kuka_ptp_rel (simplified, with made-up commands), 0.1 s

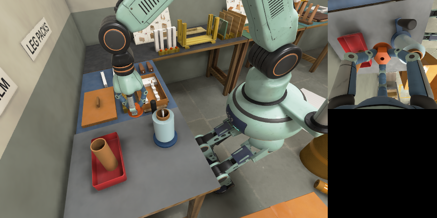R joints 4 15 98 1 55 -148, 472 -37 190, 1 0 -100, -80 60 -1, 28, tips 0 -23 146, 20 11 145, -18 11 146. Torso joints 145. Base. Camera 466 388 578, -17 -69 -71, -95 30 -7

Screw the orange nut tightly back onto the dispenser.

PTP_REL {A1 -0.81, A2 -3.48, A3 3.54, A4 -0.16, A5 -0.37, A6 -4.07}
GRIP(13.7)
